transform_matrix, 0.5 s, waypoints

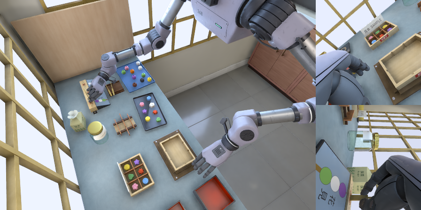R 665 -202 867, 86 6 -50, 13 93 33, 0, tips 15 35 124, 21 53 126, 5 45 63, -12 43 56, -28 41 50. L 307 399 907, 0 0 -100, -100 0 0, 96, tips 15 12 123, 26 -105 124, 5 -106 125, -16 -106 122, -40 -102 103. Base. Camera 598 536 1654, -26 -53 -81, -88 47 -2
right matrix: -0.487 0.132 0.863 0.665 0.352 0.934 0.056 -0.202 -0.799 0.331 -0.502 0.867; gripper: 0.000; thumb: 0.015 0.035 0.124; index: 0.021 0.053 0.126; middle: 0.005 0.045 0.063; ring: -0.012 0.043 0.056; little: -0.028 0.041 0.050
left matrix: 0.000 -1.000 0.000 0.307 -1.000 0.000 0.000 0.399 0.000 0.000 -1.000 0.907; gripper: 0.096; thumb: 0.015 0.012 0.123; index: 0.026 -0.105 0.124; middle: 0.005 -0.106 0.125; ring: -0.016 -0.106 0.122; little: -0.040 -0.102 0.103
base: 0.000 0.000 0.000

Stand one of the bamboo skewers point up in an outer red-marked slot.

right matrix: -0.489 0.128 0.863 0.664 0.350 0.935 0.059 -0.202 -0.799 0.331 -0.502 0.864; thumb: 0.016 0.040 0.123; index: 0.021 0.050 0.124
